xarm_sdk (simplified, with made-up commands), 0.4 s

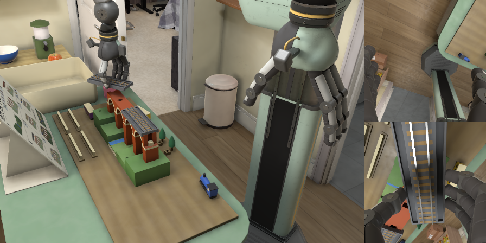R 352 -458 201, -1 0 -100, -97 -25 1, 50, tips 0 -34 145, 23 33 147, 0 33 146, -23 33 146. L 563 252 444, 0 0 -100, 0 -100 0, 126, tips 0 76 145, 23 -74 147, 0 -74 147, -23 -74 147. Base. Camera 1055 432 729, -66 -54 -53, -65 76 2
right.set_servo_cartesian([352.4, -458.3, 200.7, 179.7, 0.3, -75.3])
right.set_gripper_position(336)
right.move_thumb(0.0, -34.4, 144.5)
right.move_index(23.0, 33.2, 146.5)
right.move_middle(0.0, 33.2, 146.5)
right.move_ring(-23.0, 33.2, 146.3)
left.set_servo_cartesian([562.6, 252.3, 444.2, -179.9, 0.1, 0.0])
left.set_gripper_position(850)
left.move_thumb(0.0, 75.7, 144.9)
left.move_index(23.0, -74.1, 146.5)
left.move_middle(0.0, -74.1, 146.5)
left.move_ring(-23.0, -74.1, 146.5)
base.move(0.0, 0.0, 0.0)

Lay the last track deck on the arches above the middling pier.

right.set_servo_cartesian([369.6, -425.0, 199.5, 179.5, 0.4, -93.5])
right.set_gripper_position(238)
right.move_thumb(0.0, -12.5, 139.2)
right.move_index(23.0, 21.2, 144.5)
right.move_middle(0.0, 21.2, 144.5)
right.move_ring(-23.0, 21.2, 144.3)
left.set_servo_cartesian([562.4, 252.5, 444.2, -180.0, 0.1, 0.0])
base.move(0.2, -0.1, 0.0)
